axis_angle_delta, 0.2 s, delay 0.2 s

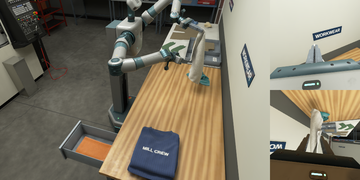R 578 -253 1227, 46 75 -47, -85 52 0, 48. L 666 -48 1398, 92 -33 -21, -34 -94 0, 4. Base. Camera 640 -1539 1941, -27 73 -63, 94 33 -2

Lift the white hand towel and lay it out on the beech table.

right position: 0.0 0.0 0.0
left position: 0.0 0.0 0.0; rotation: -0.16 -0.68 -0.72 0.1; gripper: 0.5
base: 0.0 0.0 0.0
